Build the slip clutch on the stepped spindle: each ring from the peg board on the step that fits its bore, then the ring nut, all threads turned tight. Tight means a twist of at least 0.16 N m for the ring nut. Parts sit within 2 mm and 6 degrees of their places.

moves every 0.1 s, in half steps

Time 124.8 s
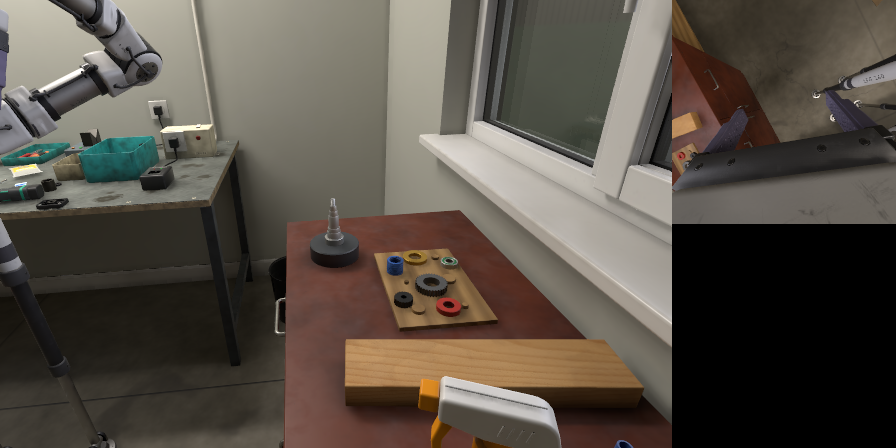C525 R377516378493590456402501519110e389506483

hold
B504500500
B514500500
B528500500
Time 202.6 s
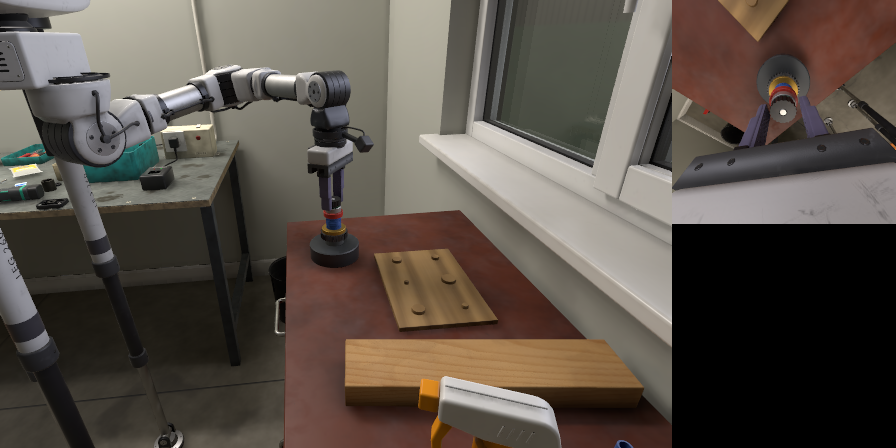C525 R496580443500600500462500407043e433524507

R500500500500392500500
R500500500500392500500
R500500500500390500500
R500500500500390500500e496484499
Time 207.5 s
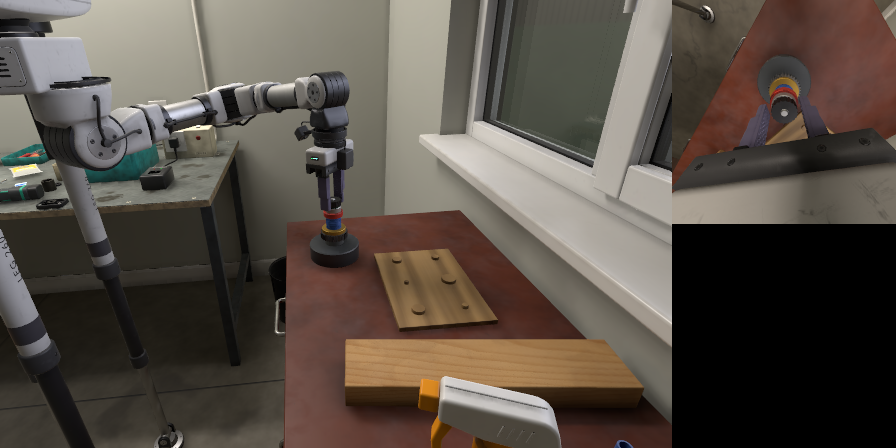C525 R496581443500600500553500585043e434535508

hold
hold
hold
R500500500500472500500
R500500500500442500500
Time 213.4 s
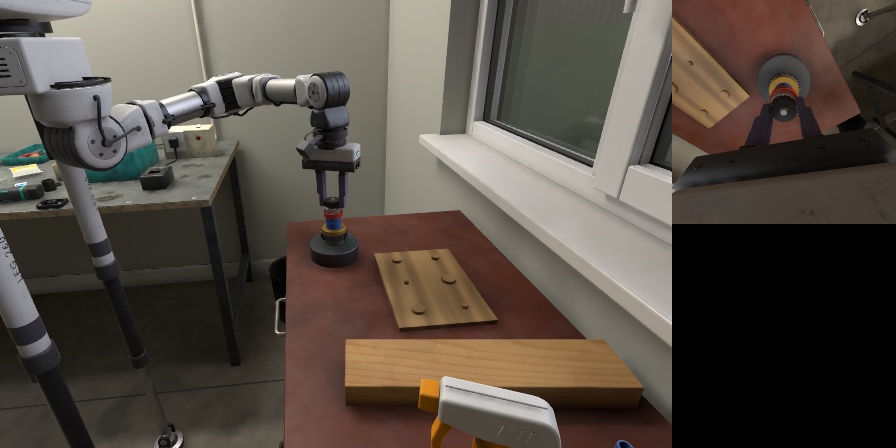C525 R496581443500600500410500543033e433529508

R499502499500604500500
R497502497500590500500
R497502497501572501500
R497502500501556501500
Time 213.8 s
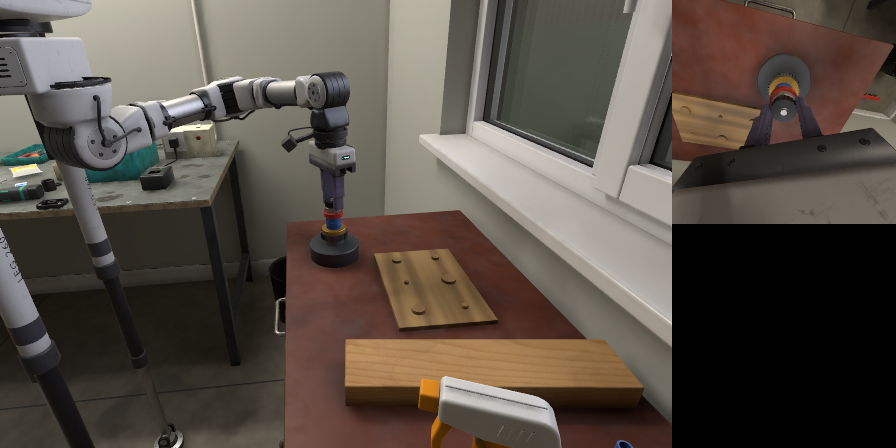C525 R496581443501600500455500589033e433531508

R497502500499548501500
R497502500499544501500
R497502500500542500500
R497502500500542500500e501510499
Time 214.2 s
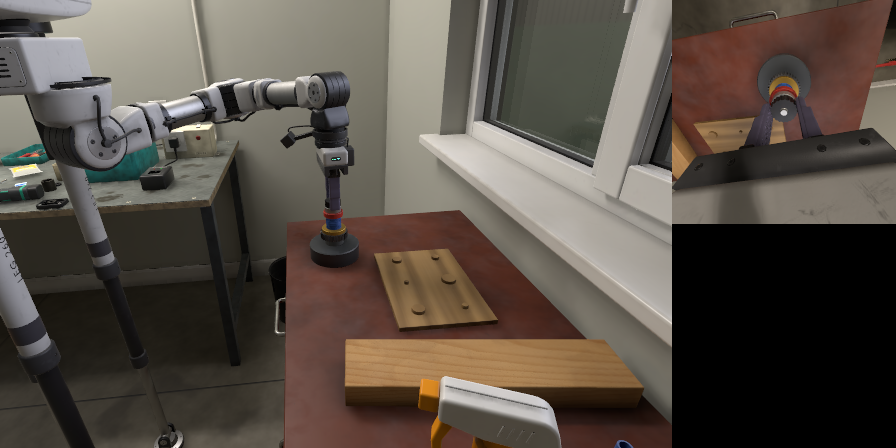C525 R496581443501600500487500599033e433532508

R497502500501540501500
R499502499501524501500
R500502500500510500500
hold
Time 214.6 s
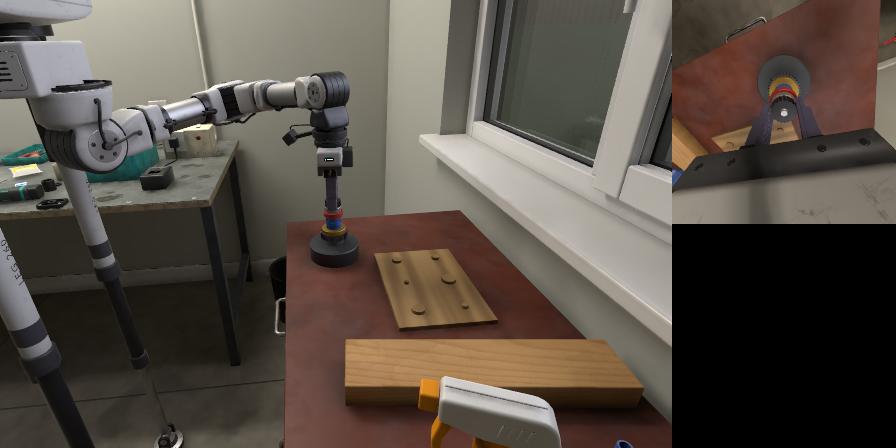C525 R496581443500600500505500600033e433533508

hold
R500502500500512500500
R500502500500522500500
R500502500500518500500
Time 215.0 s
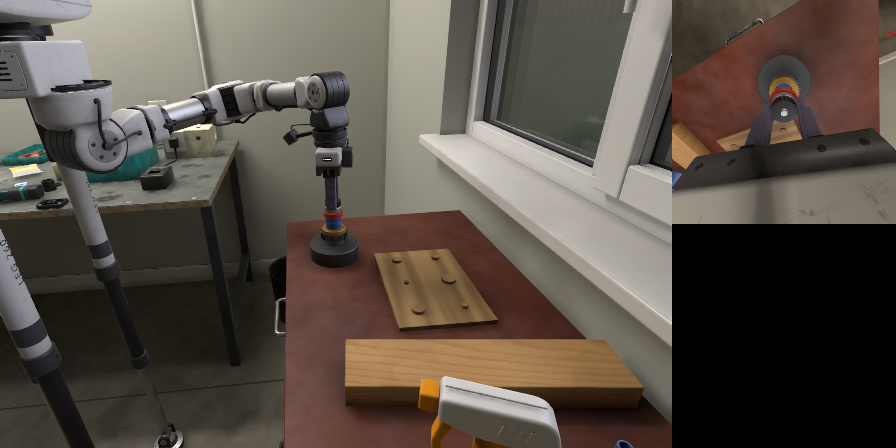C525 R496581443500600500513500599033e433533508

hold
hold
R500502500500502500523
hold
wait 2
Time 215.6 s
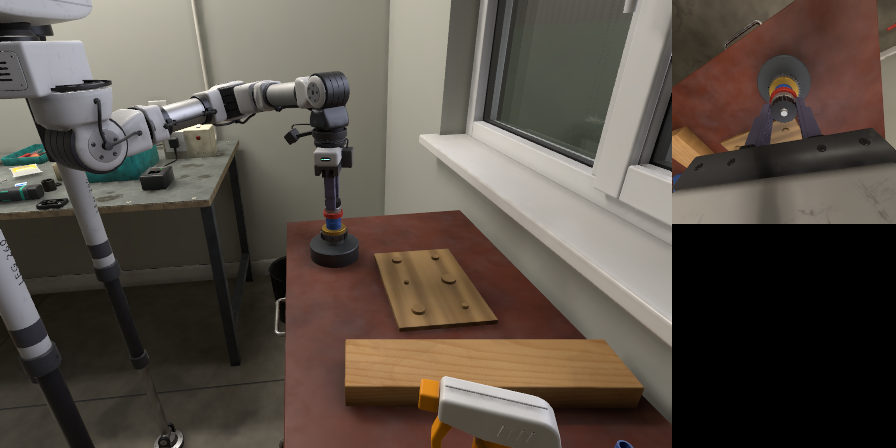C525 R496581443501600500516500599034e433533508

hold
hold
R500496500
R500484500
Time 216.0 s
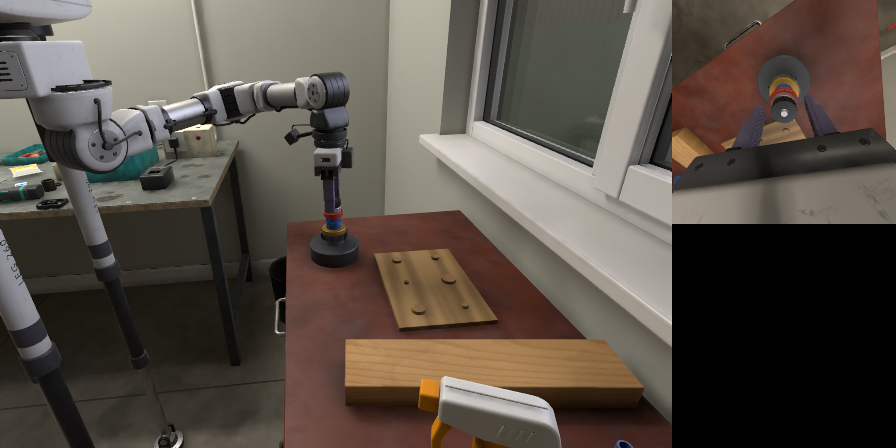C525 R496581443500600500517500599056e433533508

R500468500
R499446499501500493500
R496430499501500484500
R487432499501498474500
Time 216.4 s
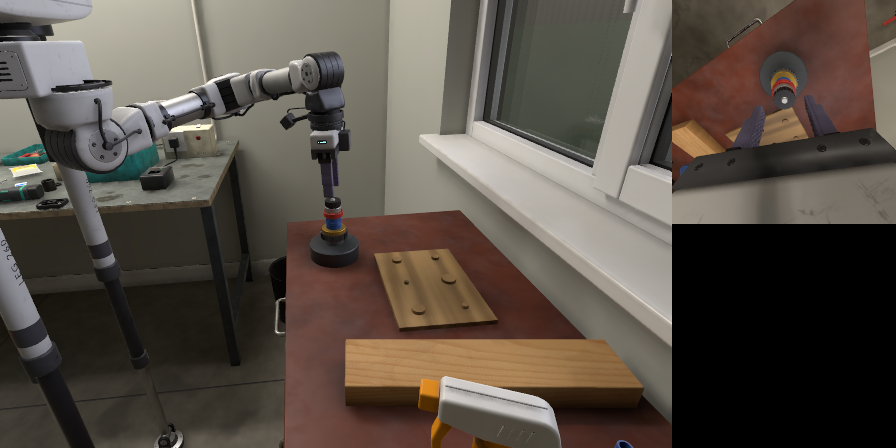C525 R495570443506600500517499599056e432528508

R479442500503498467500
R469450499502500464500
R464456498503500467500
R469466499501500474500
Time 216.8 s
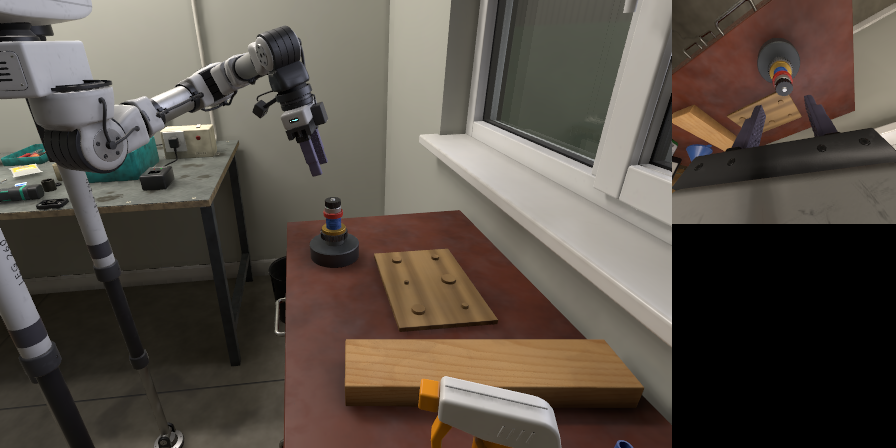C525 R489559442530595503515492599056e421523513

R477476498501500484500
R487488499501500493500
hold
hold
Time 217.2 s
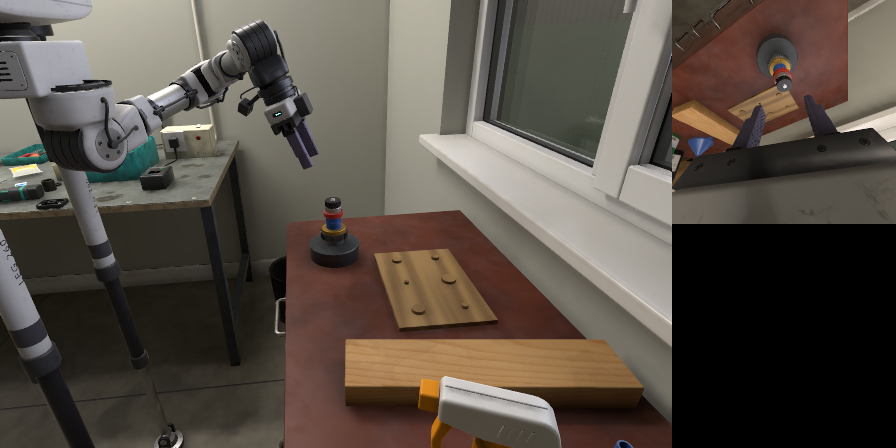C525 R486555442538593503514491599056e418522515

R500500500
hold
hold
hold
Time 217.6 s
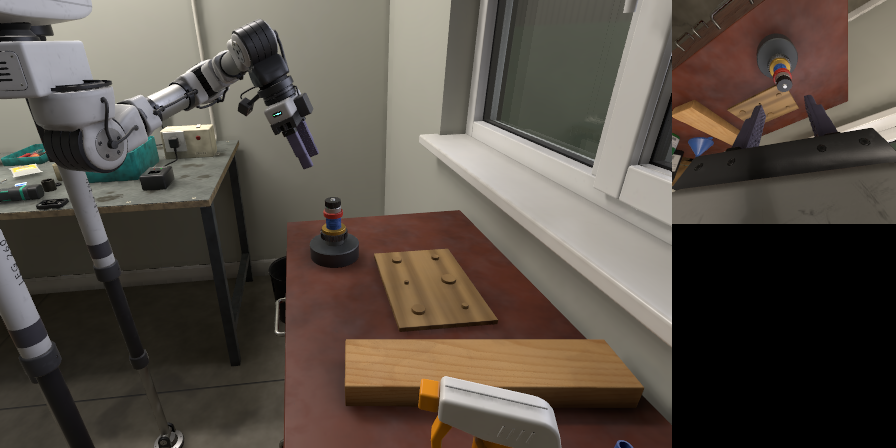C525 R486555442537593503514491599056e418522515

hold
hold
hold
hold
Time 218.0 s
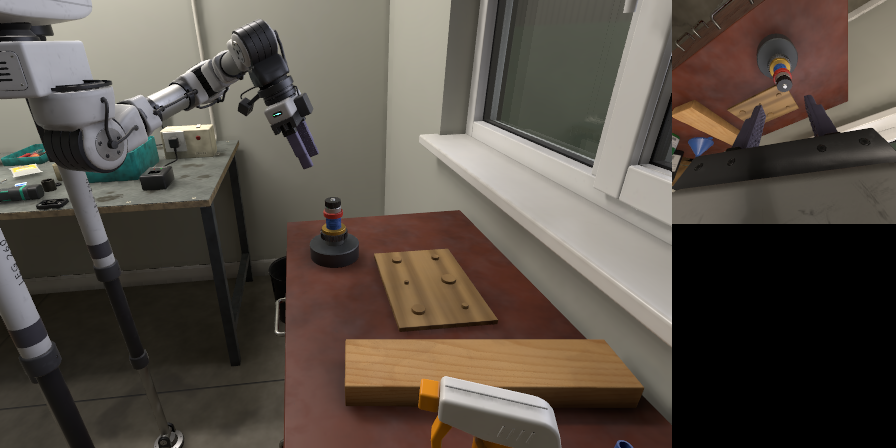C525 R486555442537593503514491599056e418522515

done
